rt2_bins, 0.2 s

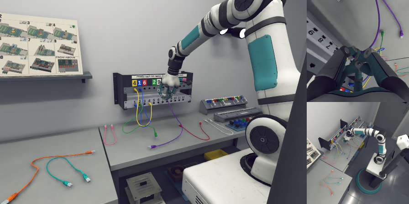R 636 4 1080, 27 4 -96, -5 100 3, 7, tips 0 -2 141, -15 5 114, 5 13 140, -9 16 142, 20 7 89. Base. Camera -142 447 1308, 87 -40 -27, -41 -91 2

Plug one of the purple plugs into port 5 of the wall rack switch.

0 146 135 111 125 125 161 255 128 128 128 128 128 128 128 128 128 128 128 128 128 128 128 128 128 128
